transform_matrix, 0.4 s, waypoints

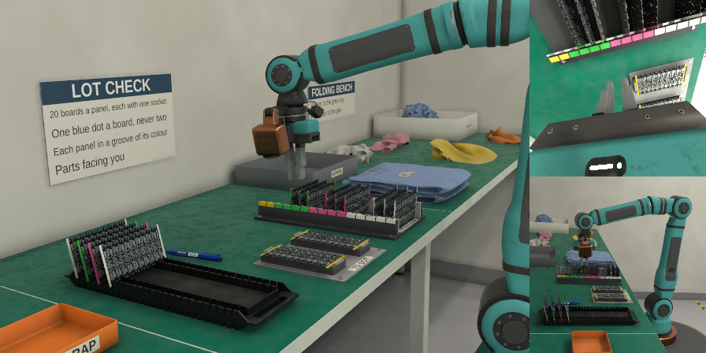R 475 228 136, -6 -2 -100, -95 -31 7, 14. Camera -524 1111 407, 77 -61 -20, -63 -78 -3
matrix: 0.315 -0.947 -0.063 0.475 -0.949 -0.314 -0.024 0.228 0.003 0.067 -0.998 0.136; gripper: 0.014

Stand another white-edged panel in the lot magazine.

matrix: 0.321 -0.937 -0.134 0.464 -0.947 -0.318 -0.048 0.402 0.002 0.143 -0.990 0.136
